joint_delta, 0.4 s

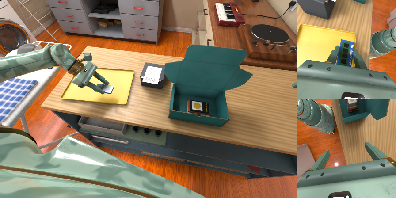R joints 72 54 -46 96 145 -142 -8, 475 -312 1086, -5 22 -97, 98 20 0, 110. L joints 22 77 -35 97 -83 72 -101, 405 366 916, 13 -64 -75, -98 -19 0, 44. Torso joints 359. Base. Head 22 56. Camera 125 27 1383, 52 21 -83, 38 -93 0

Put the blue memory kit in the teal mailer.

R500500500500500500499500 L511490497522480493538495 B500500500
